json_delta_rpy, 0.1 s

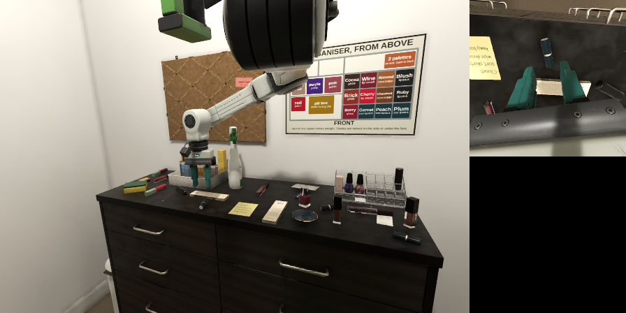R 695 381 90, 0 0 -100, -26 97 0, 37. Base. Camera 16 -87 361, 88 43 -22, 43 -90 -5

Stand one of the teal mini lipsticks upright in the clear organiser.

{"arm": {"position": {"x": 0.0, "y": 0.5, "z": -13.5}}}
